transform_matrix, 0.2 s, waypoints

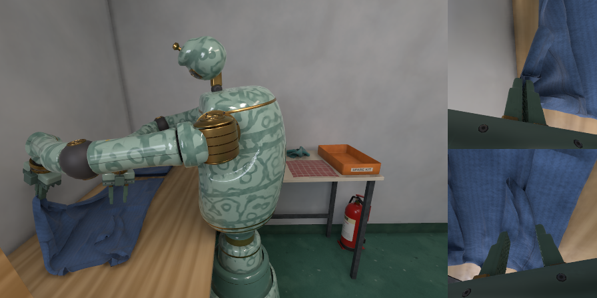R 483 -16 918, 16 12 -98, -84 -51 -20, 37. L 700 72 1000, 44 -12 -89, -84 30 -46, 4. Base. Camera 34 728 1357, 2 -95 -31, -100 -1 -4
right matrix: 0.524 -0.837 0.158 0.483 -0.852 -0.510 0.118 -0.016 -0.018 -0.196 -0.980 0.918; gripper: 0.037
left matrix: -0.324 -0.837 0.441 0.700 -0.946 0.303 -0.120 0.072 -0.033 -0.456 -0.889 1.000; gripper: 0.004
base: 0.000 0.000 0.000

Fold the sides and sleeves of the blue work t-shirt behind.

right matrix: 0.250 -0.956 0.157 0.490 -0.966 -0.234 0.113 0.018 -0.071 -0.180 -0.981 0.900; gripper: 0.034
left matrix: -0.328 -0.842 0.428 0.699 -0.944 0.306 -0.120 0.071 -0.030 -0.444 -0.896 1.000; gripper: 0.005
